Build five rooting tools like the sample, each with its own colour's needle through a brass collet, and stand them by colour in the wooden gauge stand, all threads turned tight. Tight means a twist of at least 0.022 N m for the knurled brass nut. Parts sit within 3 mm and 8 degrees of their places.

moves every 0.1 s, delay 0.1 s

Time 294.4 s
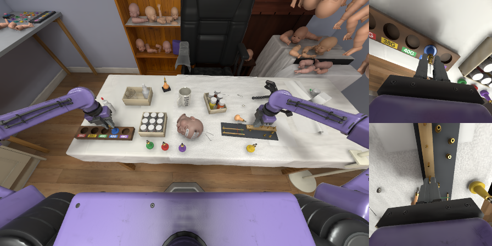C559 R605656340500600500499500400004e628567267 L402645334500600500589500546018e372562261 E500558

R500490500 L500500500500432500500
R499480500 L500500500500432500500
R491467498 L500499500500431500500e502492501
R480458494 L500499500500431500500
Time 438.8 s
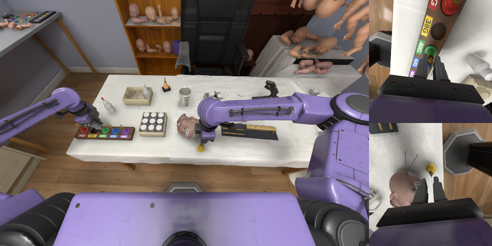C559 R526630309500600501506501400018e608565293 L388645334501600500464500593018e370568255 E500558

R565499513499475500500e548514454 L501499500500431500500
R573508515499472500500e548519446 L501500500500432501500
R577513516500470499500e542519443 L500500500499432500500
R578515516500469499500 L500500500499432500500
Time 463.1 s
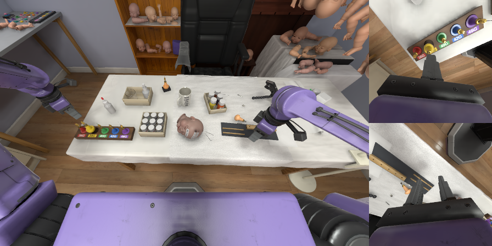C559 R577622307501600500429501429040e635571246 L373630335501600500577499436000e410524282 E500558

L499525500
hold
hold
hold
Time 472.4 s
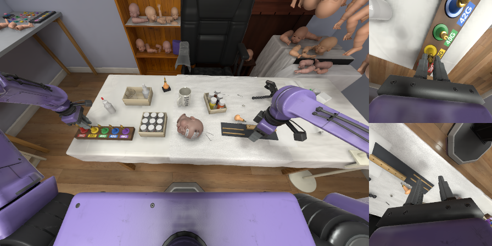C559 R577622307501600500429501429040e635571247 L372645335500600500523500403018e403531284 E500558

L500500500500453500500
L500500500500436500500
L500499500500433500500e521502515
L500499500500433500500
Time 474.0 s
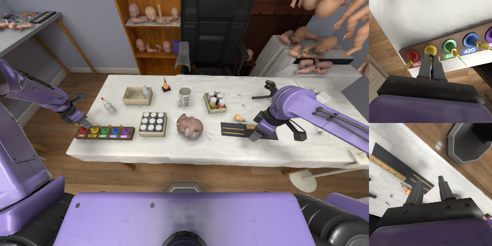C559 R577622307500600500429501429040e634571247 L372645335500600500575500434010e409531288 E500558

L499505500499569500500e475502485
L500505500499569500500
L500505500499569500500
L499505499500569499500
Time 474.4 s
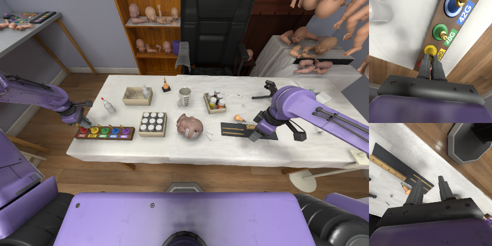C559 R577622307500600500429500429040e634571247 L372645335499600500500500400010e401531283 E500558

L499505499500569499500
L499505499500569499500e472512481
L500505500499569500500e473513481
L500505500499569500500
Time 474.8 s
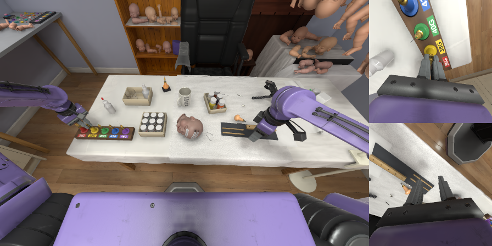C559 R577622307500600500429500429040e634571247 L372645335500600500425500434010e391534276 E500558

L499505500500569500500
L499505499500570499500
L499505499500570500500e477520481
L499505499500569500500e478523482
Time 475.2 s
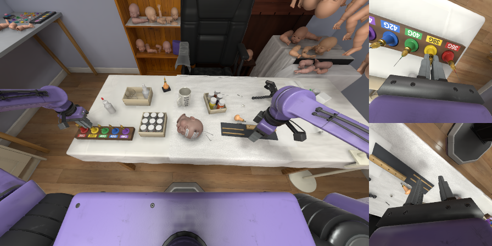C559 R577622307500600500429500429040e634571247 L372645335500600501401500513010e383539269 E500558

L499505500500569500500e479524483
L499505500499569500500e481525485
L499505500500569500500
L499505499500569500500
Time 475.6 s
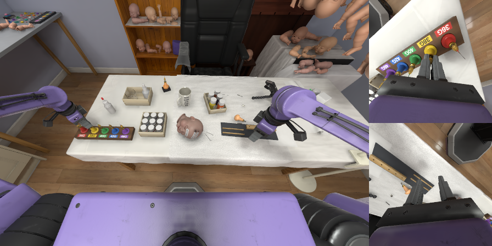C559 R577622307500600500429501429040e634571247 L372645335500600500444500583010e376547263 E500558

L499505499500569500500
L499505500500569500500e489523489
L499505500500569500500e490523490
L499505500500569500500e491523491
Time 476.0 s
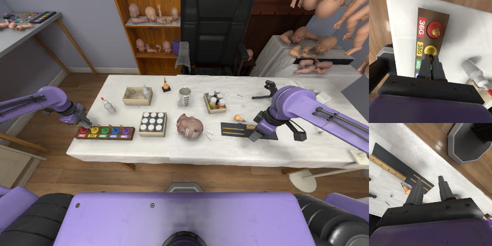C559 R577622307500600500429501429040e634571247 L372645335500600500525500597010e372554259 E500558

L499505499500565500500
L499505499500545500500
L499505500500523500500
hold
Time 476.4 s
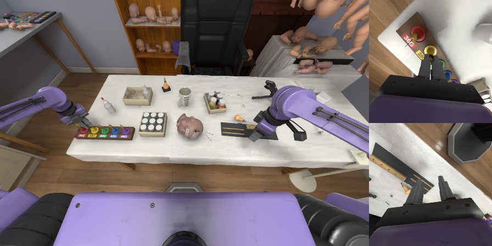C559 R577622307500600500429501429040e634571247 L372645335500600500575500566010e371559257 E500558

L499505500499498500510
L499503499500476500508
L499501499500453500500
L500496501500437500500e505485504
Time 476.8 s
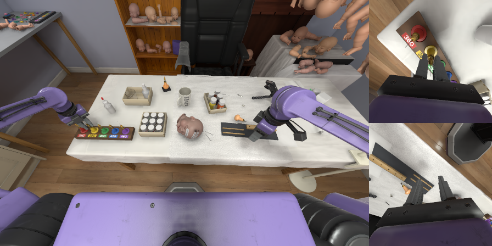C559 R577622307501600500429501429040e635571246 L372646335500600500558500582018e372557257 E500558

L500496500500432500500e507482507
L500498500500432500500e508482509
L500500500500432500500
L500500500500432500500
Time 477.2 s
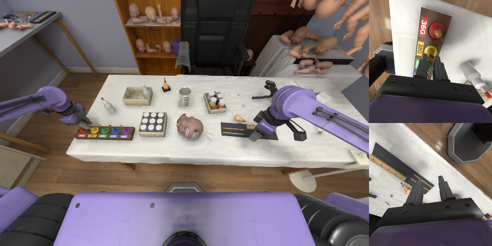C559 R577622307501600500429501429040e635571247 L372645335500600500478500597018e374551261 E500558

L500500500500432500500e514478514
L500499500500432500500
L500500500500432500500e516481515
L500500500500432500500
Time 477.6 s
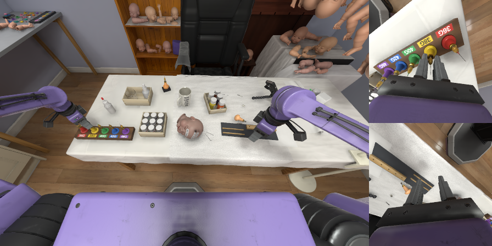C559 R577622307501600500429501429040e635571247 L372645335500600500412500548018e380543266 E500558

L500500500500432500500
L500499500500432500500
L500500500500432500500e522485518
L500500500500432500500
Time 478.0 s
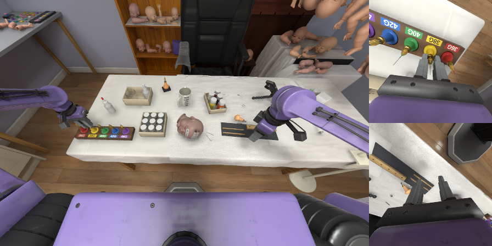C559 R577622307501600500429501429040e635571247 L372645335500600500406500466018e388536273 E500558

L500500500500432499500
L500500500500432499500
L500499500500436500500e521492517
L500500500500455500500
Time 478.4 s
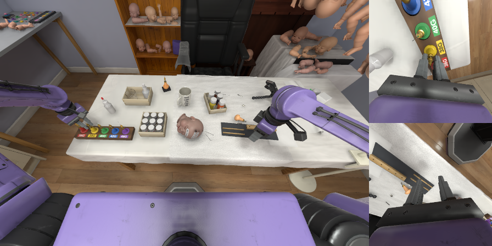C559 R577622307501600500429501429040e635571247 L372645335500600500463500407018e396532279 E500558

hold
L500500499500494500500
hold
hold
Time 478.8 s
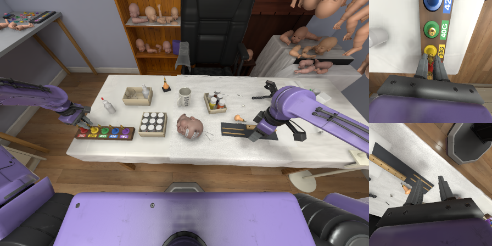C559 R577622307501600500429501429040e635571247 L372645335500600500482500402018e398532280 E500558

L500500500500477500500
L500500500500454500500
L500500500500436500500
L500500501500433500500
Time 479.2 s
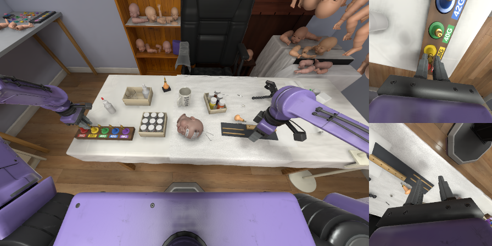C559 R577622307501600500429501429040e635571247 L372645335500600500526500403018e403531284 E500558

L500500500500432500500
L500500500500432500500e521502515
L500500500500432500500
L500500500500432500500
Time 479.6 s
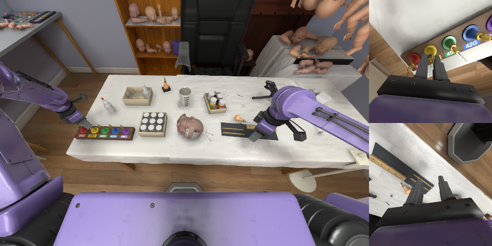C559 R577622307501600500429501429040e635571247 L372645335500600500589500455018e411531290 E500558

L500499500500432500500
L500500500500436500500
L500500500500456500500
L500500500500482500482
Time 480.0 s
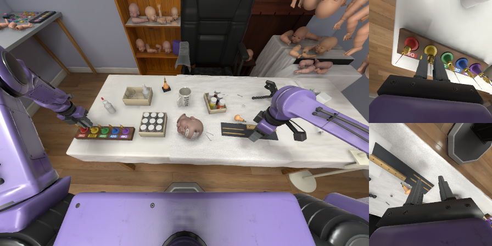C559 R577622307501600500429501429040e635571246 L372645335500600500595500530018e418533294 E500558

L500501500500518500500
L499502499500545500500
L500503499500562500500
L500505500500568500500e476497486
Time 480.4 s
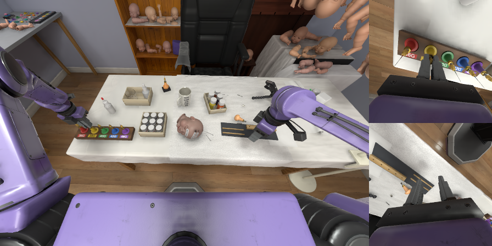C559 R577622307500600500429501429040e634571247 L372645335500600500600500491010e415532292 E500558

L500506500500569500500e475499485
L499507500500569500500e474501485
L499507500500569500500e475502485
L499506500499570500500e474503485
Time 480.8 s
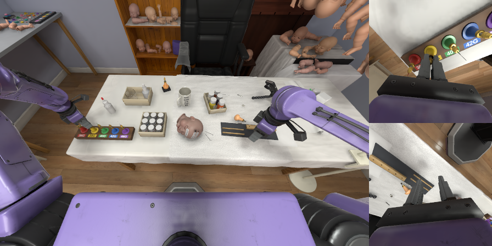C559 R577622308500600500429501429040e634571247 L372645335500600501560501420010e406531287 E500558

L499506500499570500500
L499506500499570499500
L499506500500569499500
L499506500500569499500
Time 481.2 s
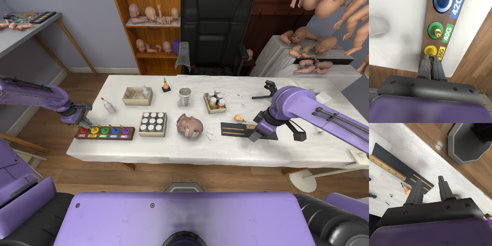C559 R577622308500600500429500429040e634571247 L372646335500600500479500402010e397532281 E500558

L500506499500569500500
L499506500500570500500e474513481
L499506500500570500500e473516480
L499506500499570500500e473519480
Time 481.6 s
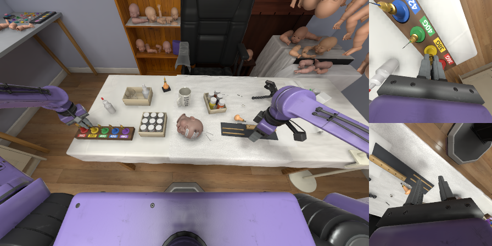C559 R577622307500600500429500429040e634571247 L372645335500600500413500451010e389536274 E500558

L499506500500569500500
L500506499499569500500
L500506499499569499500
L499506499499570500500e479524483
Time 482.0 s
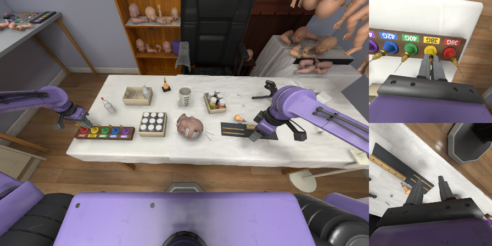C559 R577622308500600500429501429040e634571247 L372645335500600500405500533010e381541268 E500558

L499506499500570500500
L499506499500570500500
L499506499500569500500
L499506500499569500500e487525488
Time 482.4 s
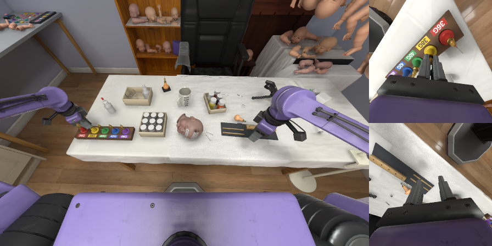C559 R577622308500600500429501429040e634571247 L372646335500600501462499593010e375549262 E500558

L499506500499569500500
L499506499499570500500
L499506499500570499500
L499506499500565499500
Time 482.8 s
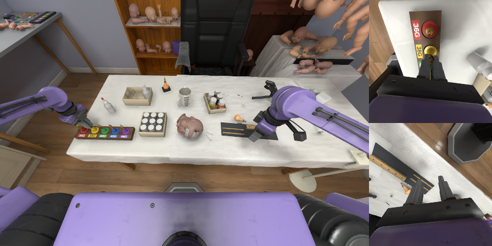C559 R577622307500600500429501429040e634571247 L372646335500600500545500589010e372556259 E500558

L499506499500545500500
L499506499500523500500
hold
L499505499499502500510
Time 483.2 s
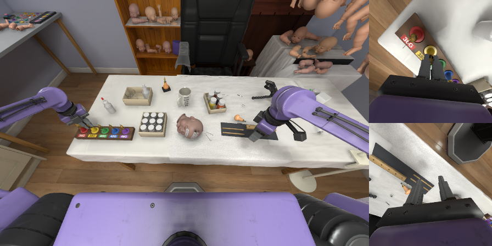C559 R577622308500600500429501429040e634571247 L372646335500600501576500565010e371559258 E500558

L499503499
L499499500
hold
hold
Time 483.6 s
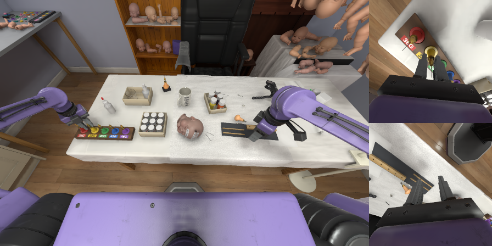C559 R577622307501600500429501429040e635571246 L372646335500600500576500565020e372559257 E500558

L500498499
hold
hold
L500500500
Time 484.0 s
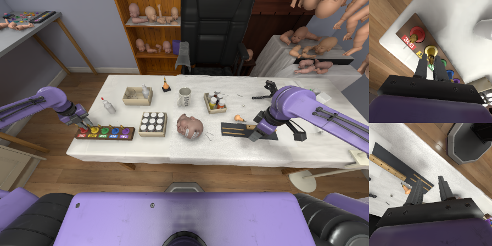C559 R577622307501600500429501429040e635571246 L372645335500600500576500565020e371559257 E500558

hold
L500500500500496500500e499503499
L500500500500476500500
L500500500500452500500
L500500500500436500500
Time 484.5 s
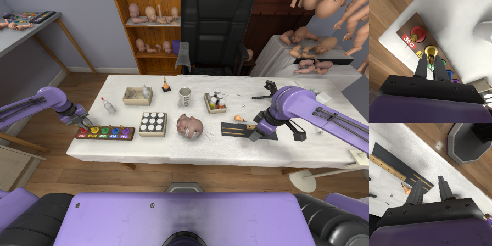C559 R577622307501600500429501429040e635571247 L372645335500600500571500571020e371559257 E500558

L500500500500431500500e507483508
L500500500500429500500
L500500500500429500500
L500499500500429500500e512478512
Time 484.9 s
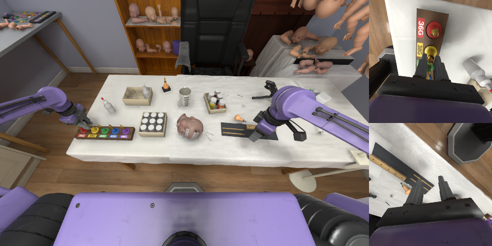C559 R577622307501600500429501429040e635571247 L372645335500600500497500600020e373553260 E500558

L500499500500429500500
L500499500500429500500e515479514
L500500500499430500500
L500500500499430500500
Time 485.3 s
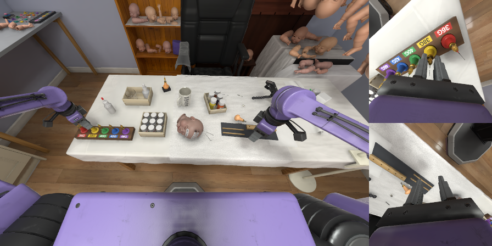C559 R577622307501600500429501429040e635571247 L372645335500600500414500552020e380543266 E500558

L500500500500429500500e521481518
L500500500500429500500
L500500499500433500500
L500499500500454500500
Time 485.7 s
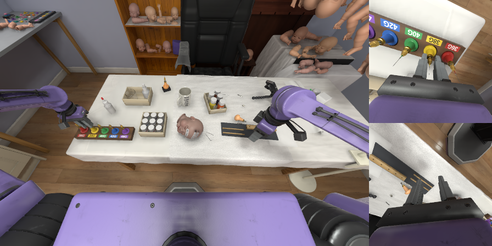C559 R577622307501600500429501429040e635571247 L372645335500600500405500467020e388536273 E500558

L500500500500481500480
L500501500500518500500e491506494
L500502500500547500500
L499503500500565500500
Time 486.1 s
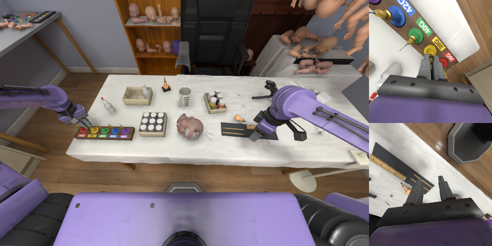C559 R577622307501600500429501429040e634571246 L372645335500600500411500454010e387536272 E500558

L499504500500571500500e476521482
L499506500500572500500e477524482
L500506500500572500500e478525482
L500507499500571500500e481526484
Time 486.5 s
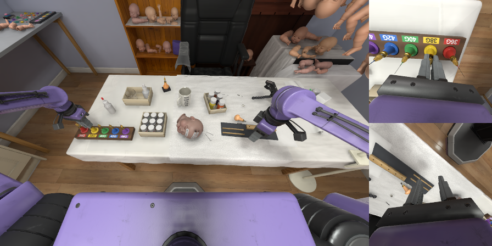C559 R577622307500600500429500429040e634571247 L372645335500600500407500537010e379544266 E500558

L499507499500571500500e483526485
L499507499499572500500e485526487
L498507499499572500500
L498507499499572500500
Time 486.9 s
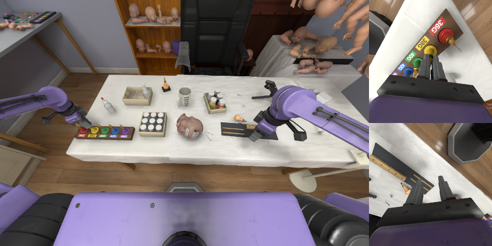C559 R577622308500600500429501429040e634571247 L372645335500600500468499595010e374552261 E500558

L498507499500572500500
L499507499500572500500e492521491
L499507499500568500500e493520492
L499507499499548500500
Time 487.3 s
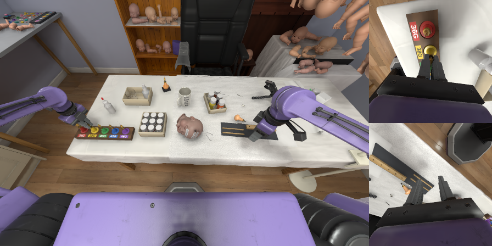C559 R577622308500600500429500429040e634571247 L372645336500600501553500585010e371558258 E500558

hold
hold
L498506499500502500510
L498503499
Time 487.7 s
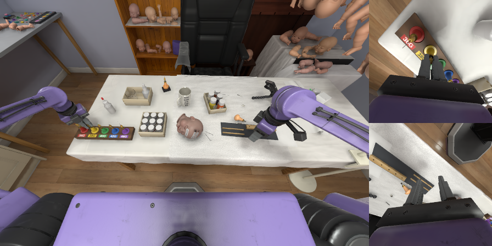C559 R577622308500600500429501429040e634571247 L372645335500600500576500565011e370560258 E500558

L499498500
hold
L501496499500500500500
hold
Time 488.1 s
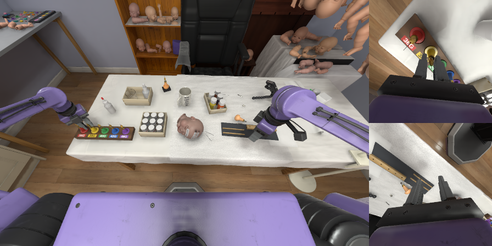C559 R577622307501600500429501429040e635571247 L372645335500600500576500565020e371560256 E500558

hold
hold
hold
L501492500
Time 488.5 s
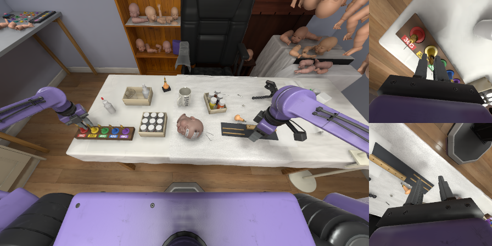C559 R577622307501600500429501429040e635571246 L372645335500600500576500565020e371560256 E500558

L500483500500500500520
L499467501
L496455500
L493447500
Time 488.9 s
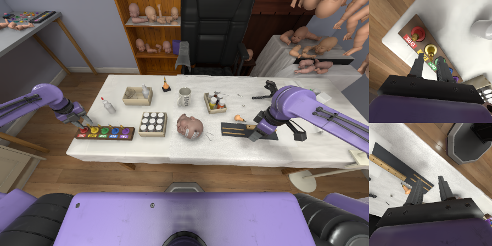C559 R577622307501600500429501429040e635571246 L372638335500600500576500565040e370559254 E500558

L490447499
L489458499e501492495
L489472500e501495498
L493486500e501497500
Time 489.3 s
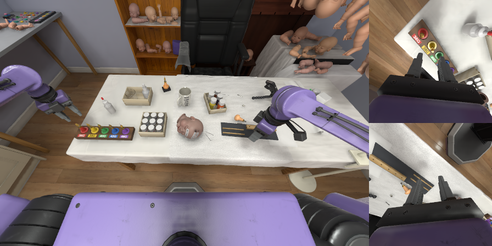C559 R577622307501600500429501429040e635571247 L368620335500600501576499565040e370556251 E500558

Le500499501
hold
hold
hold
